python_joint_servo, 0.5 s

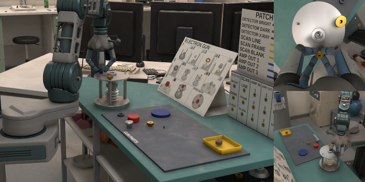R joints -32 -33 14 92 -1 74 -115, 366 433 157, 0 0 -100, -100 1 0, 21, tips 0 -19 155, 20 0 156, 0 21 156, -20 0 156. Torso joints 586. Base. Camera 217 -1446 625, 16 94 -29, 99 -16 2
arm.servo_j([-0.550, -0.574, 0.246, 1.604, -0.010, 1.295, -2.001])
arm.gripper.move(0.021)
arm.move_thumb(0.000, -0.019, 0.155)
arm.move_index(0.020, 0.000, 0.156)
arm.move_middle(0.000, 0.021, 0.156)
arm.move_ring(-0.020, 0.000, 0.156)
torso.move(0.586)
base.move(0.000, 0.000, 0.000)

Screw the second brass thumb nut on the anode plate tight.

arm.servo_j([-0.711, -0.354, 0.203, 1.655, 0.000, 1.285, -0.950])
arm.gripper.move(0.006)
arm.move_thumb(0.000, -0.013, 0.152)
arm.move_index(0.006, 0.000, 0.149)
arm.move_middle(0.000, 0.006, 0.149)
arm.move_ring(-0.006, 0.000, 0.148)
